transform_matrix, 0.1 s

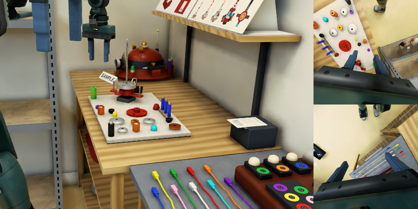R 381 -169 1176, 0 0 -100, 0 100 0, 110. L 201 503 1002, -1 0 -100, -99 10 1, 47. Base. Camera 659 -739 1273, -18 93 -32, 98 20 4
right matrix: -1.000 0.000 0.000 0.381 0.000 1.000 0.001 -0.169 0.000 0.001 -1.000 1.176; gripper: 0.110
left matrix: -0.105 -0.995 -0.006 0.201 -0.995 0.105 0.000 0.503 0.001 0.006 -1.000 1.002; gripper: 0.047
base: 0.000 0.000 0.000

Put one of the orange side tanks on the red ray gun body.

right matrix: -1.000 0.000 0.000 0.381 0.000 1.000 0.000 -0.169 0.000 0.000 -1.000 1.176
left matrix: -0.104 -0.995 -0.003 0.202 -0.995 0.104 0.001 0.506 -0.001 0.003 -1.000 0.950; gripper: 0.040
